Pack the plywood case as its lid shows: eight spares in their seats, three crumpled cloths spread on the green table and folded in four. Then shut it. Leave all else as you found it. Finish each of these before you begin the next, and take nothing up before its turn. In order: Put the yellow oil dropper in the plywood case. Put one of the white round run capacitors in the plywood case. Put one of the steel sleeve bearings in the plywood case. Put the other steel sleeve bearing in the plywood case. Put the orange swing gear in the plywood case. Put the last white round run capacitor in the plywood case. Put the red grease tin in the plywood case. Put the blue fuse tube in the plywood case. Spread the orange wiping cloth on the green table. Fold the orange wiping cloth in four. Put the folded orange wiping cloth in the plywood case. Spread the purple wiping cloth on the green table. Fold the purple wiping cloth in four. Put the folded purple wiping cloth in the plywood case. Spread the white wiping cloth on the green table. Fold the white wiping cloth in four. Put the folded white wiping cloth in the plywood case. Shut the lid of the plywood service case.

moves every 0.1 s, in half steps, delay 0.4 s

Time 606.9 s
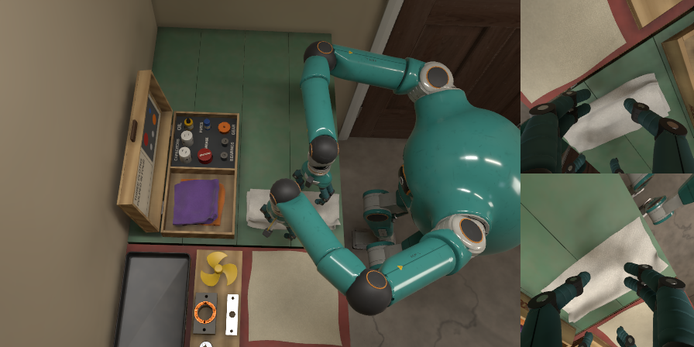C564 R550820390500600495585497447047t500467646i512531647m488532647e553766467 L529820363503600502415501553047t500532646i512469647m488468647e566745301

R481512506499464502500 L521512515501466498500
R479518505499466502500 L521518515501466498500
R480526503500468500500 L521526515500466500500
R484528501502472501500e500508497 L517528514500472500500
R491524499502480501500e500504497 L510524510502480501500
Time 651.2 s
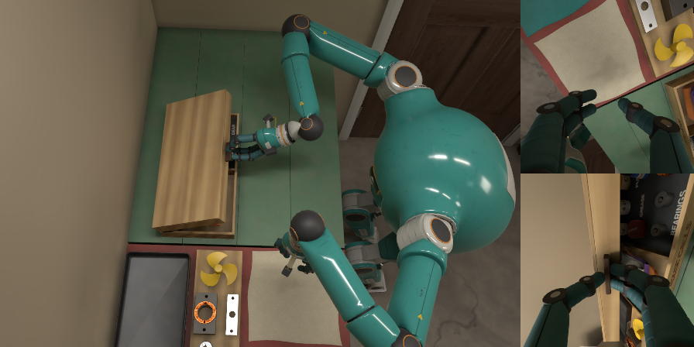C564 R494800410410543492543590499006t500489643i512511644m488511645e537765488 L535796332500600500414500551030t500524645i512477646m488477647e577745271

R513528499499498512500
R513528499499498512500
R513530499501500513500e492524487
R510530500501500513500i500499499
R510530500499498512500t500502499
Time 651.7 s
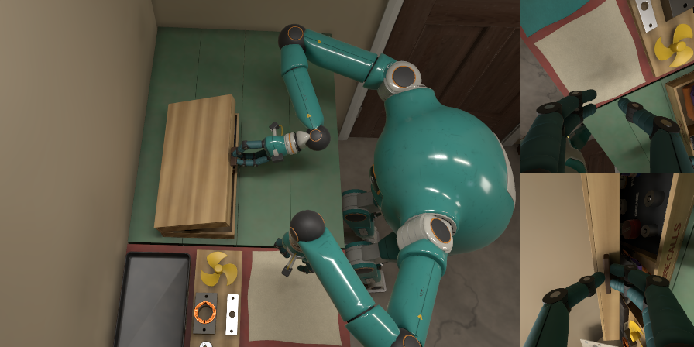C564 R498807410405531491532595499005t500489643i512511644m488511645e536773486 L535796332500600500414500551030t500524645i512477646m488477647e577745271

R510530500499498512500
R507530500499498512500
R506524499500500510500t500502499
R504516501501500506500m500497499
R503508500t500502499
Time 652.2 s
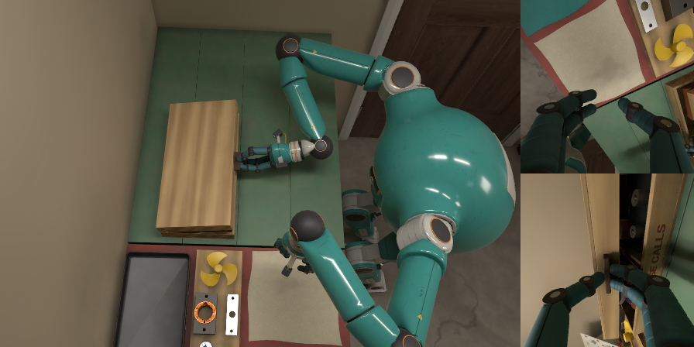C564 R500815410403521490521598499006t500489642i512511644m488511645e535781483 L535796332500600500414500551030t500524645i512477646m488477647e577745271

hold
hold
Rt500502499
hold
hold
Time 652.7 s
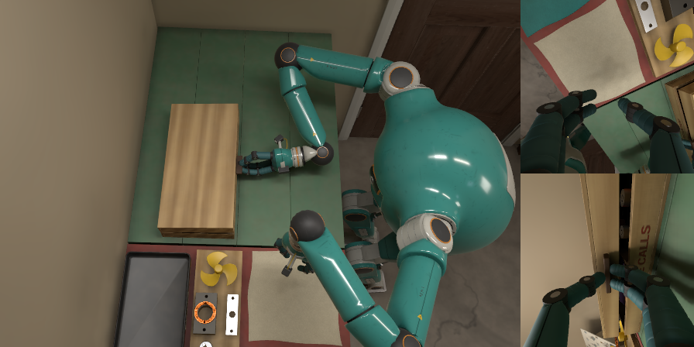C564 R501820410402515489515599500005t500489642i512512644m488511645e534785482 L535796332500600500414500551030t500524645i512477646m488477647e577745271

R502500501i500498500
R502502501
R502504501t500502499
R501506498m500496499
R501506498
R502506501
R502506501
R500506500i500498499
R501506498
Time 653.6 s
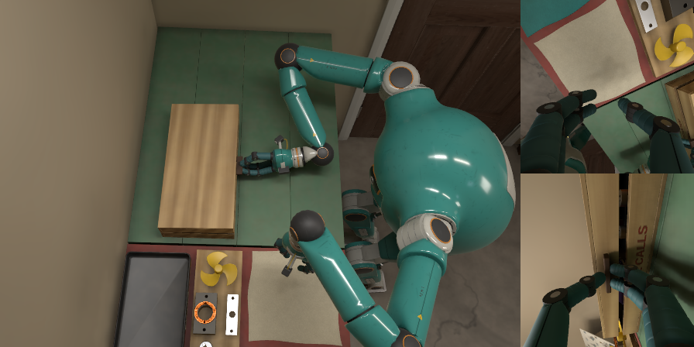C564 R502821410402515489515599500005t500489642i512512644m488511645e534786481 L535796332500600500414500551030t500524645i512477646m488477647e577745271

R503506500
R502506501t500502500
R502506501m500496498
hold
hold
